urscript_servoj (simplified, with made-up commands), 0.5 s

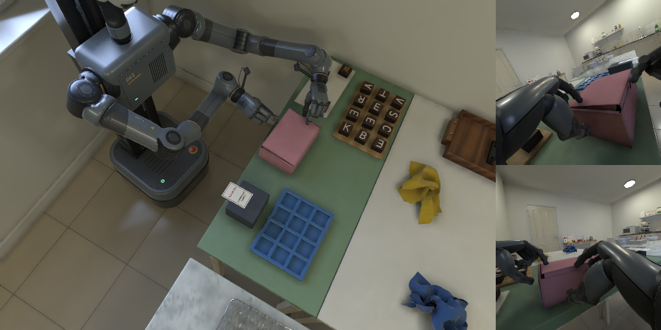R joints 70 0 -93 85 -10 -106 152, 517 222 68, 77 35 -54, 62 -62 49, 29, tips 17 15 124, 26 78 125, 6 43 75, -13 40 67. L joints 24 46 7 85 100 -73 -36, 630 309 68, 14 -56 -82, -66 57 -50, 29, tips 17 -15 124, 26 -78 125, 6 -44 75, -13 -41 67. Torso joints 476. Base. Camera 847 -447 1197, -22 36 -91, 79 61 5
right: servoj([1.2297, -0.0074, -1.6183, 1.4853, -0.1730, -1.8470, 2.6581])
right: rq_move(178)
right: set_thumb([0.017, 0.015, 0.124])
right: set_index([0.026, 0.078, 0.125])
right: set_middle([0.006, 0.043, 0.075])
right: set_ring([-0.013, 0.040, 0.067])
left: servoj([0.4194, 0.8002, 0.1227, 1.4882, 1.7503, -1.2729, -0.6367])
left: rq_move(178)
left: set_thumb([0.017, -0.015, 0.124])
left: set_index([0.026, -0.078, 0.125])
left: set_middle([0.006, -0.044, 0.075])
left: set_ring([-0.013, -0.041, 0.067])
set_torso([0.476])
set_base([0.000, 0.000, 0.0000])

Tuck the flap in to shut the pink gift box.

right: servoj([1.1188, 0.1737, -1.5693, 1.7518, -0.3183, -1.9354, 2.4990])
right: rq_move(179)
right: set_index([0.026, 0.077, 0.125])
right: set_middle([0.006, 0.044, 0.075])
left: servoj([0.4316, 0.8074, 0.1199, 1.4870, 1.7486, -1.2780, -0.6248])
left: rq_move(181)
left: set_index([0.026, -0.075, 0.124])
left: set_ring([-0.013, -0.041, 0.066])
set_torso([0.478])
set_base([0.000, 0.000, 0.0002])
